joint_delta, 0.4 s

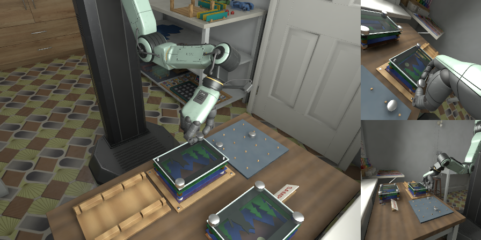R joints -12 19 87 -38 -103 80, 621 -11 788, 0 0 -100, 20 -98 0, 18, tips 22 30 128, 23 82 130, 8 52 89, -13 49 79. Torso joints 614. Base. Camera 1058 -388 1304, -65 45 -61, 57 83 1

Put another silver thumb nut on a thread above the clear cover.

R499501525498488473501t500500500i500500500m500500500r500500501 B500500500
